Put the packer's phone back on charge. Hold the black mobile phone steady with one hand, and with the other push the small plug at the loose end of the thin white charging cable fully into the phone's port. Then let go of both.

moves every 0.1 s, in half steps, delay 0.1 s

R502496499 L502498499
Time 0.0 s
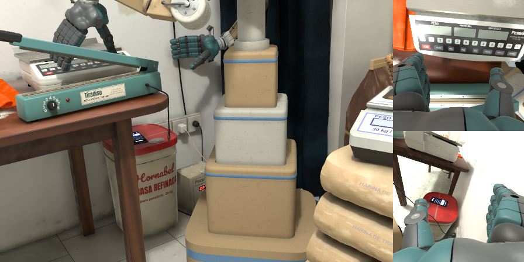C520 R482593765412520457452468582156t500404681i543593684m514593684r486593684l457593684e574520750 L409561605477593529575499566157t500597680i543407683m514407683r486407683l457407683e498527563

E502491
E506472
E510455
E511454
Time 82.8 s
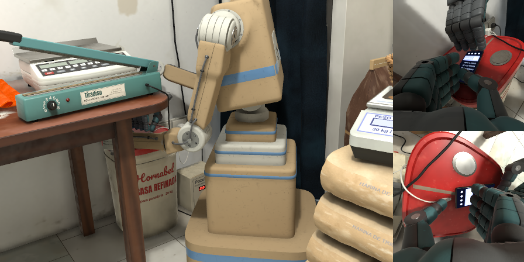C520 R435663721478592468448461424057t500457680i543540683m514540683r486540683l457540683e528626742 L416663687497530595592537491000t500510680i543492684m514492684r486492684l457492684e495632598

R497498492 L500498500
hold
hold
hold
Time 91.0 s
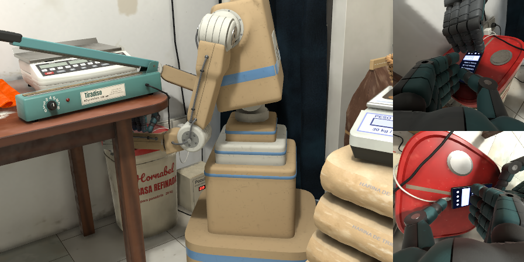C520 R433663719478592468448461424058t500457680i543540683m514540683r486540683l457540683e525627739 L416664688497530595592537491000t500510680i543492684m514492684r486492684l457492684e495632598

hold
R502498499
hold
hold
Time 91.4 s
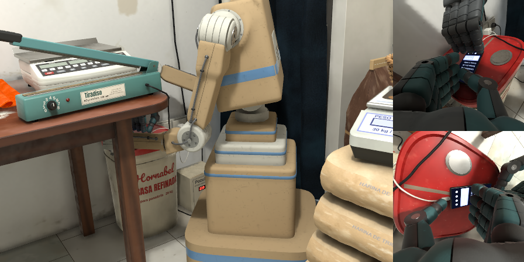C520 R433663719478592468448461424058t500457680i543540683m514540683r486540683l457540683e525627738 L416664688497530595592537491000t500510680i543492684m514492684r486492684l457492684e495632598

hold
R503498498
R504502499
hold
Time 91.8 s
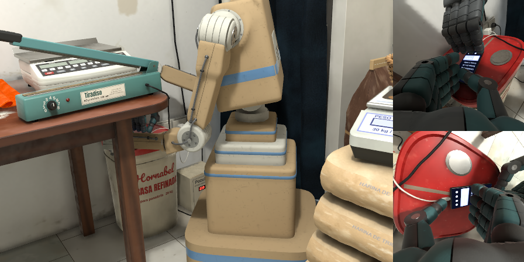C520 R433663718478592468448461424058t500457680i543540683m514540683r486540683l457540683e525628738 L416664688497530595592537491000t500510680i543492684m514492684r486492684l457492684e495632598

R500502497
R498502494t500499500 L503498500
R496504491
R496504491 L504498502
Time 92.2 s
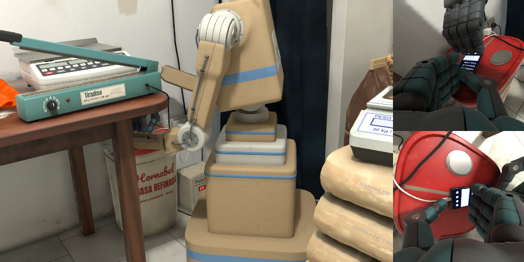C520 R433664718478592469448462424057t500458680i543540683m514540683r486540683l457540683e525628738 L416664688497530595592537491000t500510680i543492684m514492684r486492684l457492684e495632598

R496506488 L505498504
R495506486t500500501 L506498505
R495508486 L505498506
R495508486 L505498506
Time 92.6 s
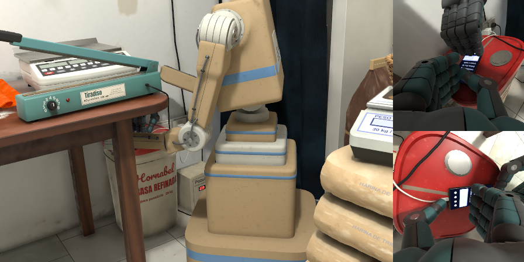C520 R432664718478593470447463423060t500455680i543540683m514540683r486540683l457540683e524628736 L416664688497530595592538491000t500510680i543492684m514492684r486492684l457492684e496632599

Rt500503501 L506498505
R496510488t500504501 L506498505
hold
Rt500506500 Li500502499m500502499r500502499l500502499
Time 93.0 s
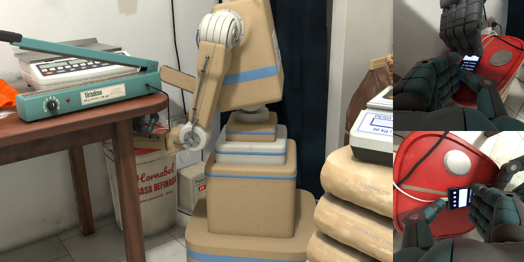C520 R432664717479593471447464423061t500453680i543540683m514540683r486540683l457540683e523628735 L416664688496530595592538492000t500510680i543492684m514492684r486492684l457492684e496632599

hold
R495510486t500507500 L506498508
R494510485 L508498511
R492510483t500508500 L512498513
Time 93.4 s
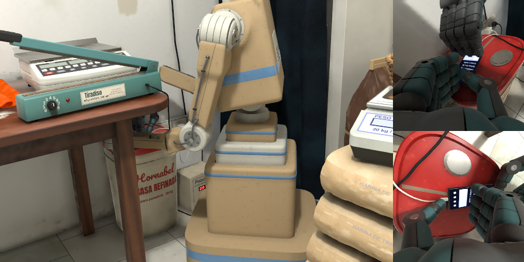C520 R432664717479594472447465423061t500454680i543540683m514540683r486540683l457540683e522628734 L416664689496531595592539492000t500510680i543492683m514492683r486492683l457492683e496632599

R492512483 L514498515
Rt500510500
Rt500511500
Rt500512500
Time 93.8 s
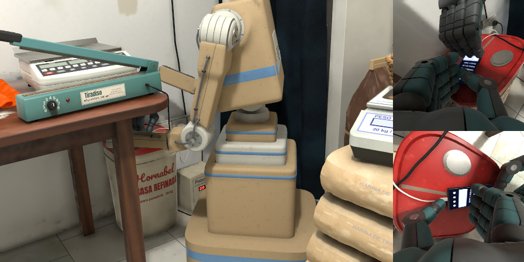C520 R431664717480594473446466423062t500453680i543540683m514540683r486540683l457540683e521628733 L417663689495531595592539492000t500510680i543491684m514491684r486491684l457491684e497632600

Rt500513500
hold
R492512483t500514500 L512502513
R490512480t500514500 L515502516
R489514478t500515500 L517502520
R489514478t500516499 L517502522t500498499
Rt500518499 L517502522t500497499
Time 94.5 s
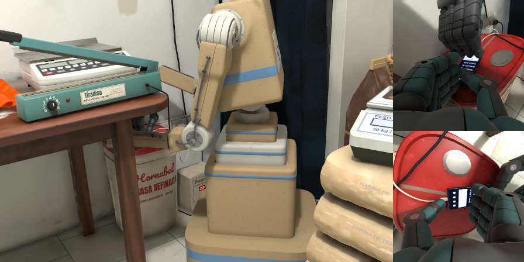C520 R431664717481594473446467422062t500452681i543540683m514540683r486540683l457540683e521629733 L417664689494532595591540493000t500510680i543491684m514491684r486491684l457491684e498632600

Rt500519499
Li500504499m500504499r500504499l500504499
Rt500520498 Lt500501500i500503499m500503499r500503499l500503499
Rt500521498 Lt500501500
R492512483 L511500514
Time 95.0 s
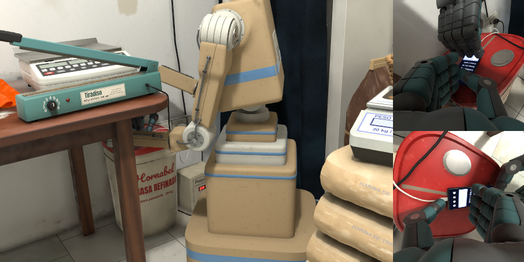C520 R431664717481595474446468422062t500453681i543540683m514540683r486540683l457540683e520629732 L417664689493532594591540493000t500509679i543490684m514490684r486490684l457490684e499632601

R497510490t500522497 L505498504t500499500
R501506494t500522497 L502498499t500498499i500504499m500504499r500504499l500504499
R503502498 L499498496
R503496498t500517497 L500498497t500499500i500503499m500503499r500503499l500503499
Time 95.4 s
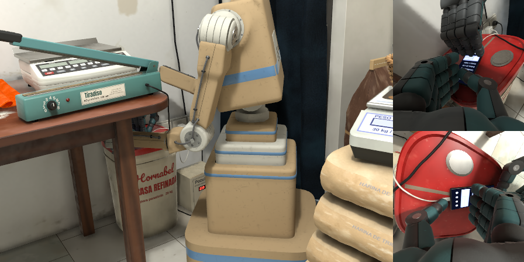C520 R432664718480594472446466423054t500460681i543540683m514540683r486540683l457540683e522628734 L416664689495531595592539492000t500510679i543491684m514491684r486491684l457491684e497632600

R503492498492500506500 L503498498
R502490499t500510497 L504498499
R500492500t500507498
R500496500t500504498 Lt500499500
